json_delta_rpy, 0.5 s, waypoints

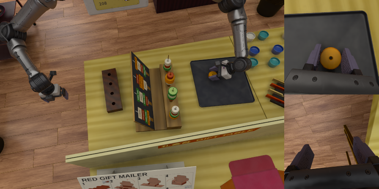R 376 -413 88, 0 0 -100, 0 100 0, 94. L 355 478 28, -23 -63 -74, -94 34 0, 48. Base. Camera 877 36 1047, -41 1 -91, 15 99 -5

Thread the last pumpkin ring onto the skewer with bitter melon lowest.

{"right": {"position": {"x": 0.0, "y": 0.2, "z": 0.3}}, "left": {"position": {"x": -2.1, "y": -12.6, "z": 55.3}, "rotation": {"roll": 0.0, "pitch": 0.0, "yaw": 0.1}, "grip": 0.45}, "base": {"forward": 0.2, "left": 0.0, "turn_left": 0.0}}
